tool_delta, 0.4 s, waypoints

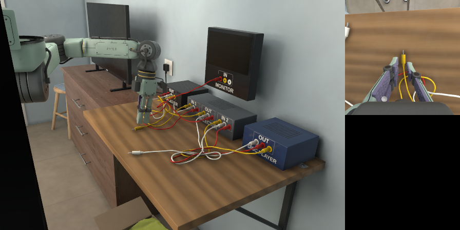R -107 409 964, -12 98 -13, -49 5 87, 20. Base. Camera 458, 1 38 92, 100 -2 0

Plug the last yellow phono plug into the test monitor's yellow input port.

R491502528500501500500
